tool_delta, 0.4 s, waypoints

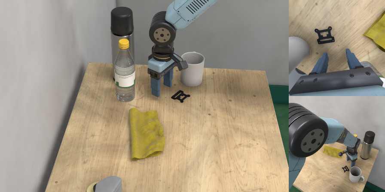R 59 853 1127, 0 100 0, -61 0 -79, 57. Camera 879, 0 62 78, 100 0 0

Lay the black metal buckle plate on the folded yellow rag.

R512497483500500550511
